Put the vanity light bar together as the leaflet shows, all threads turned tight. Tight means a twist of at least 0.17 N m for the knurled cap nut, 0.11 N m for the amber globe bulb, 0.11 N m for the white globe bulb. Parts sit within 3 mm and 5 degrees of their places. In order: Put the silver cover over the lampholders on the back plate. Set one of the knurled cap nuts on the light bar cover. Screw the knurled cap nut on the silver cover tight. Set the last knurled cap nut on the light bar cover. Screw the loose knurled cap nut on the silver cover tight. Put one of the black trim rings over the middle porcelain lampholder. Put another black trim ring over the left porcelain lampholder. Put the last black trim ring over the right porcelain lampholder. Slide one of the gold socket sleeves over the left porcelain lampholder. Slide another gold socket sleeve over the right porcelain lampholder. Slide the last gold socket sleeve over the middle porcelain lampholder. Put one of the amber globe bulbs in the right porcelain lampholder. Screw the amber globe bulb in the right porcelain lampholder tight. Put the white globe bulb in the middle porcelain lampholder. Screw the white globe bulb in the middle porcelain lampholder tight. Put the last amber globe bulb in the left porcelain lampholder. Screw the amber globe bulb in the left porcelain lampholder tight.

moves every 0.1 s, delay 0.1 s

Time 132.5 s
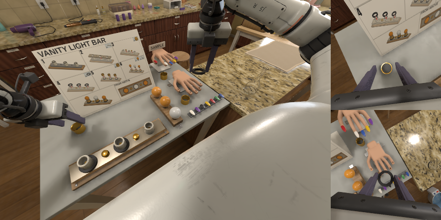C552 R537576365506599515599496489057e597531322 L404606317494593536599500515070e380549223 E468552

R474501473499482503500
R473501473499482503500
R473500473499482503500
R473500473499482503500
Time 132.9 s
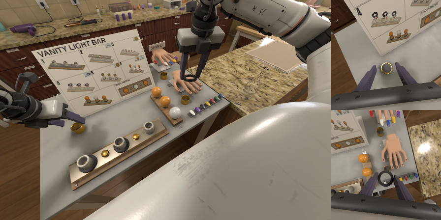C552 R525576353498599514598500517057e595531324 L404606317494593536599500515070e380549223 E468552

R473500473500482503500
R473500473501482503500e491495505
R473500473501482503500e489497506
R473499473501482504500e488499506
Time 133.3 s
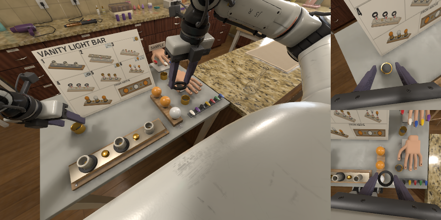C552 R513576341490599512590504544057e591530326 L404606317494593536599500515070e380549223 E468552

R473501473501482504500
R473502473502482503500
R473504473502482503500
R474507474503483504500
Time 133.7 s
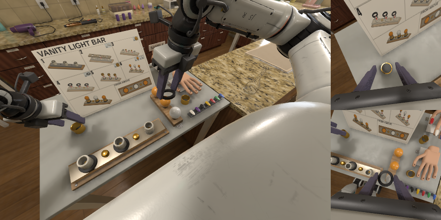C552 R499576327481598510572506570057e584530330 L404605317494593536599500515070e380549223 E468552

R475511475503483504500
R477515476503482504500
R480522479503482504500
R483526483504483504500
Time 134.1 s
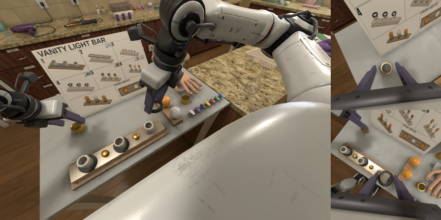C552 R488581316474596509550505587057e576532333 L404605317494593536599500516070e380549223 E468552

R488527488504485503500
R493526493504487503500
R497521497503490503500e505508497
R499513499502493502500
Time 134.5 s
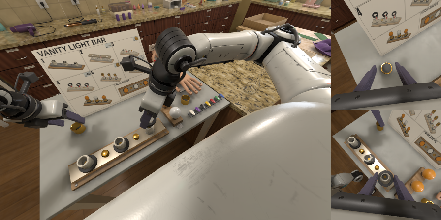C552 R483592310467594508528502596057e574539333 L404605317494593536599500515070e380549223 E468552

R500506499
hold
hold
hold
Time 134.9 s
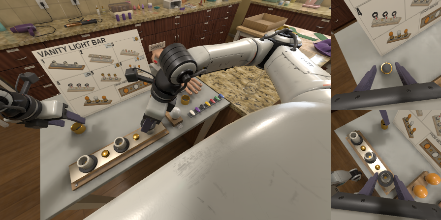C552 R482596310465593508522500598057e575540333 L404606317494593536599500515070e380549223 E468552

hold
R499506501
R499513502
R499516501
R500516500
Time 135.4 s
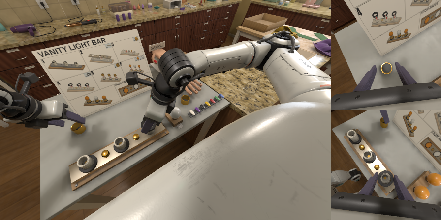C552 R482600310465593508522500598057e575541333 L404606317494593536599500515070e380549223 E468552

R500515500
R500515500
R500514500
R500512500
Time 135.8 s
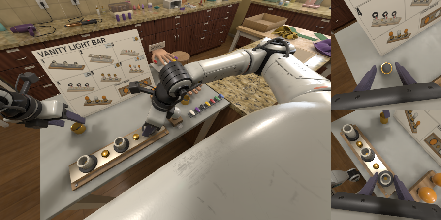C552 R482607310465593508522500598057e575545332 L404606317494593536599500515070e380549223 E468552

R500507500
hold
hold
R501500500500500500513
hold
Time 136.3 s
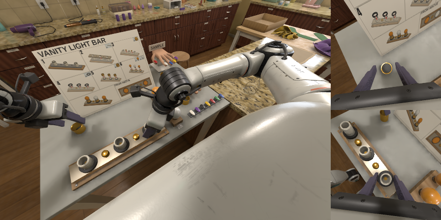C552 R482609310465593508522500598057e576547332 L404606317494593536599500515070e380549223 E468552

R500500500
hold
hold
hold
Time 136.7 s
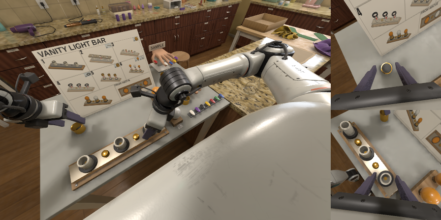C552 R482609310465593508522500598070e576547332 L404606317494593536599500515070e380549223 E468552

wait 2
R500489500 L500507500
R500479501 L500514500
R503475504499506499500 L501517500
R508475508498512498500 L501516500
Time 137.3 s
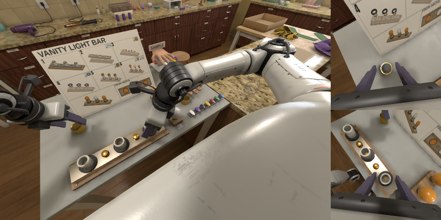C552 R482605311465593508522500598070e576545332 L404609317494593536599500515070e380550223 E468552

R513479513497516497500 L500513500
R516485517497517496500 L500509500500501500469
R518489520498518497500e511488497 L500504500
R519492521498518497500
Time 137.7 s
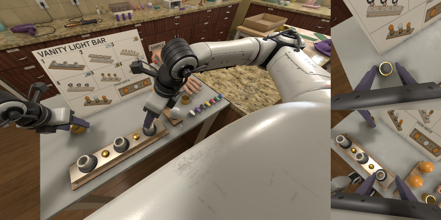C552 R487595316471595511543503590070e578540332 L405615317494593536599500515070e381553223 E468552

R519494521498518497500
R519495521499518497500
R520496522499518498500
R520496522499518498500
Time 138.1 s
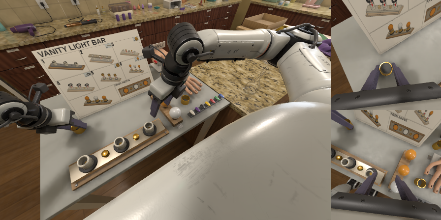C552 R496592325478596516566503575070e583537330 L405615317495593536599500515045e380553223 E468552

R520497522500518498500
R519497522500518498500 L500500500500500500494
R519497522501517499500
R520498522501518499500
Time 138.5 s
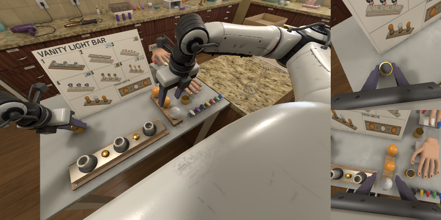C552 R504591335486597519584502554070e588536328 L405615317495593536599500515044e380553223 E468552

R520500521501518499500
R520501522502518499500
R520502521502518499500
R519504521502518499500
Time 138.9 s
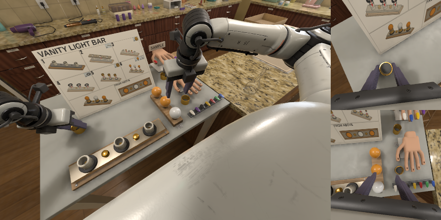C552 R513591344493597524596500529070e593536325 L405615317495593536599500515044e380553223 E468552

R519507521502517499500
R518510520503517500500
R516514517503518500500
R514518515504518500500
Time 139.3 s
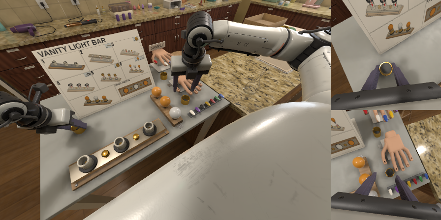C552 R522594353500596528600499502070e595537324 L405615317495593536599500515044e380553223 E468552

R509520510504515500500e501502500
R505519505503512501500
R501516502502508500500
R500514500
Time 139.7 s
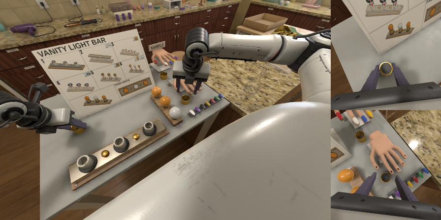C552 R526602358507595532598500478070e595538324 L405615317495593536599500515044e380553223 E468552

R500509500500500500500
hold
hold
hold
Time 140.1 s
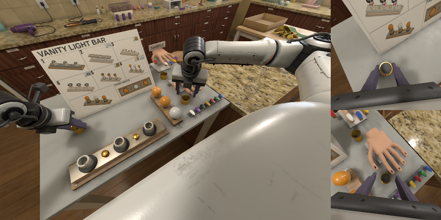C552 R526606358508594532597500476070e595540324 L405615317495593536599500515044e380553223 E468552

L501491500
L502481498499503500500e497488499
L509473489499508500500
L517469478499512500500
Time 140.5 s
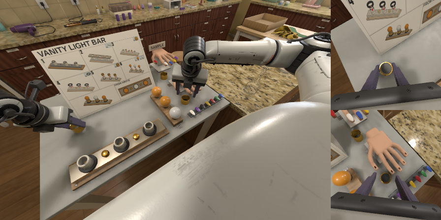C552 R526606358508594532597500476070e595540324 L405611316495593536599500513044e380551223 E468552

L523471470499514499500
L526476466499515499500
L529482463499516500500
L530484462499516500500
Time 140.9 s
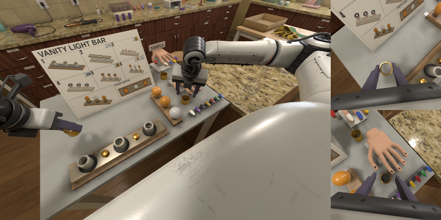C552 R526606358508594532597500476070e595540324 L414599304502593535600500493044e377546215 E468552

L530486461499516499500
L530488462500515499500
L527494466500513499500
L522499472500511499500e499496487
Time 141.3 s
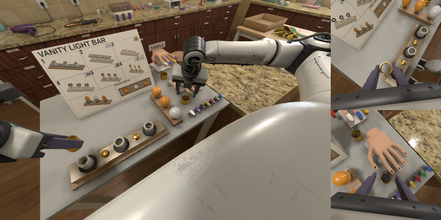C552 R526606358508594532597500476070e595540324 L427592288510593534595500470044e374543206 E468552

L515504482500508499500
L508507491500505499500
L503506497500503500500
L501502499500501500500
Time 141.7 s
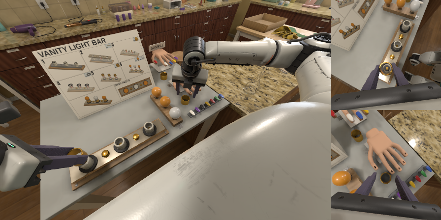C552 R526606358508594532597500476070e595540324 L434593279515593533591500459044e374543202 E468552

hold
L500500500
hold
hold
L499506500
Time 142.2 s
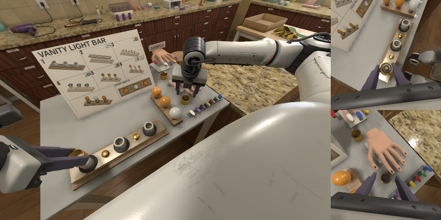C552 R526606358508594532597500476070e595540324 L434594279516593533590500457044e374543201 E468552

L499511499
L499513499500501501500
L500513500
L500513501
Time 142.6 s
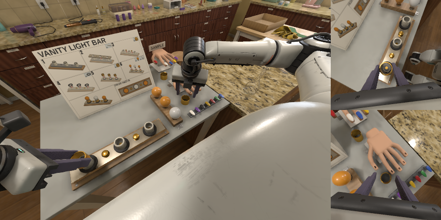C552 R526606358508594532597500476070e595540324 L434599278515593533590500456044e374545201 E468552

L500513500
L500512499
L500509500
L500505500
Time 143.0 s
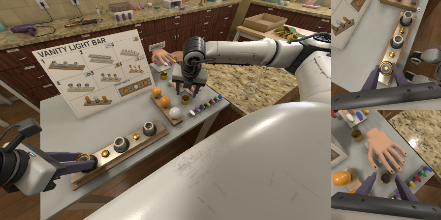C552 R526606358508594532597500476070e595540324 L434604278515593532590500456044e374548200 E468552

hold
hold
L500500500500500500513
hold
hold
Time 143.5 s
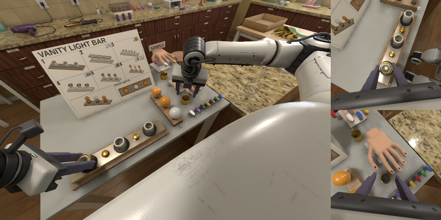C552 R526606358508594532597500476070e595540324 L434605278515593533590500456044e374548200 E468552

hold
hold
hold
R499506496500502500493 L500489500
R499513493501503500500 L499478501500498500500
